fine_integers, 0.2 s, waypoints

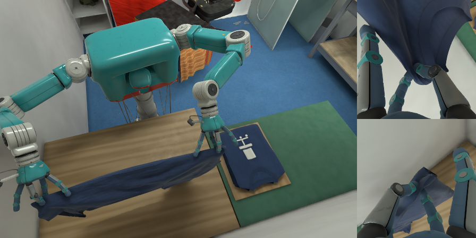R 573 -466 457, 78 -11 -62, -61 6 -79, 0, tips 0 -4 123, 75 0 122, 0 9 123, -75 0 122. L 639 123 447, 77 -10 -63, -63 9 -77, 0, tips 0 2 123, 81 0 120, 0 -12 123, -75 0 122. Base. Camera 834 -116 1132, -46 20 -86, 41 91 0
57324,-46570,45737,-16032,17947,-8936,0,0,-416,12318,7490,0,12226,0,854,12332,-7525,0,12214,63932,12310,44689,-15887,18267,-8596,38,0,215,12254,8115,0,11992,0,-1164,12319,-7488,0,12183,0,0,0

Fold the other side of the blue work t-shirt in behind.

58820,-46707,47837,-15550,17465,-9407,0,0,2703,9467,7481,0,12233,0,-3348,7897,-7516,0,12221,65624,12286,47191,-15391,17719,-9159,0,0,-2764,9391,8449,0,11749,0,3010,8172,-7513,0,12206,9,0,0
